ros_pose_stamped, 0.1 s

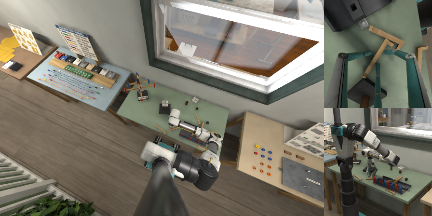R 361 36 10, 0 0 -100, -57 82 0, 44, tips 0 -28 199, 25 14 200, -25 14 200. Base. Camera 36 18 1179, 35 15 -92, 39 -92 0
pose: {position: {x: 0.3607, y: 0.0360, z: 0.0105}, orientation: {x: 0.298, y: -0.955, z: 0.001, w: 0.002}}
gripper: {position: 0.0439}
thumb: {thumb_x: 0.0000, thumb_y: -0.0283, thumb_z: 0.1995}
index: {index_x: 0.0247, index_y: 0.0140, index_z: 0.1999}
middle: {middle_x: -0.0246, middle_y: 0.0142, middle_z: 0.1999}
base: {forward: 0.0000, left: 0.0000, turn_left: 0.000}

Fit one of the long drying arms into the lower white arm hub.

pose: {position: {x: 0.3609, y: 0.0363, z: 0.0081}, orientation: {x: 0.298, y: -0.955, z: 0.000, w: 0.001}}
thumb: {thumb_x: 0.0000, thumb_y: -0.0279, thumb_z: 0.2002}
index: {index_x: 0.0247, index_y: 0.0139, index_z: 0.1999}
